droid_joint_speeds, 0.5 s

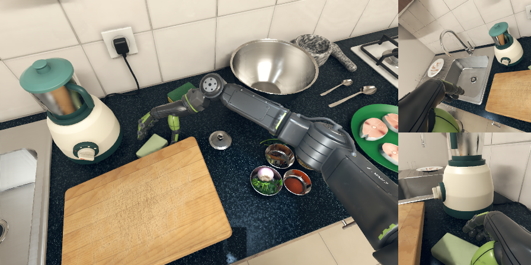R joints 38 53 -25 61 110 -60 -20, 571 -388 30, 5 66 -75, 98 11 16, 78, tips 15 0 124, 21 93 125, 4 93 125, -13 94 122, -28 94 107. L joints 146 8 -88 88 108 -95 81, 356 -59 428, 0 0 -100, -100 0 0, 96, tips 15 12 123, 21 -106 124, 4 -106 125, -13 -107 122, -28 -104 102. Torso joints 398. Camera 289 -130 573, 28 -51 -82, -89 -45 -3

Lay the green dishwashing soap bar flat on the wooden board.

[0.20, 0.21, -0.48, 0.56, -0.80, 0.25, 0.89, 0.18, 0.000, 0.000, 0.000, 0.000, 0.000, 0.000, 0.000, 0.000, 0.000, 0.000, 0.000, 0.000, 0.000, 0.000, 0.000, 0.00, 0.00, 0.00, 0.00, 0.00, 0.00, 0.00, 0.00, 0.000, 0.000, 0.000, 0.000, 0.000, 0.000, 0.000, 0.000, 0.000, 0.000, 0.000, 0.000, 0.000, 0.000, 0.000, 0.001]
